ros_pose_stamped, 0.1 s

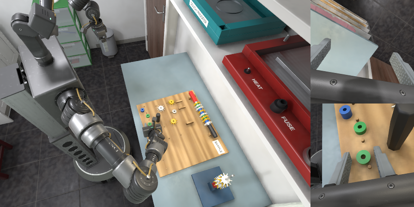R 386 -299 25, 24 73 -64, 95 -31 0, 42. L 350 190 334, 0 0 -100, 0 100 0, 110. Base. Camera 144 -731 1017, 30 46 -83, 84 -54 1
right_pose: {position: {x: 0.3863, y: -0.2986, z: 0.0248}, orientation: {x: -0.732, y: -0.532, z: -0.344, w: 0.249}}
right_gripper: {position: 0.0420}
left_pose: {position: {x: 0.3497, y: 0.1896, z: 0.3337}, orientation: {x: 0.000, y: -1.000, z: 0.000, w: 0.000}}
left_gripper: {position: 0.1100}
base: {forward: 0.0000, left: 0.0000, turn_left: 0.000}

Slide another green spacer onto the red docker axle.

right_pose: {position: {x: 0.3867, y: -0.2985, z: 0.0249}, orientation: {x: -0.733, y: -0.534, z: -0.342, w: 0.247}}
right_gripper: {position: 0.0020}
left_pose: {position: {x: 0.3496, y: 0.1897, z: 0.3337}, orientation: {x: 0.000, y: -1.000, z: 0.000, w: 0.000}}
